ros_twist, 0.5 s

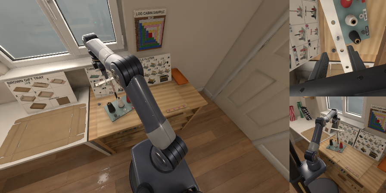R 621 229 1094, 1 0 -100, -94 -33 -1, 42. Base. Camera 14 127 1533, 60 -19 -78, -31 -95 0

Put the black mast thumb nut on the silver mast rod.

twist: {linear: {x: 0.000, y: 0.008, z: -0.002}, angular: {x: -0.01, y: 0.00, z: 0.00}}
gripper: {position: 0.042}
cmd_vel: {linear: {x: 0.000, y: 0.220}, angular: {z: -0.003}}
